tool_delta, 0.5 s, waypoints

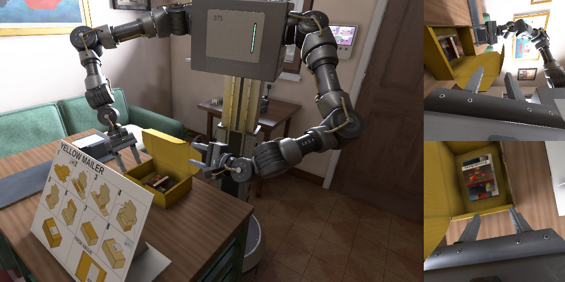R -299 552 841, 39 88 -27, -57 0 -82, 63. L -44 425 733, -77 11 63, 12 -94 31, 47. Base. Camera 629, 2 46 89, 100 -4 0

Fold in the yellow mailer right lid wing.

R496499503500499500501 L448477458528469578518 B500500500
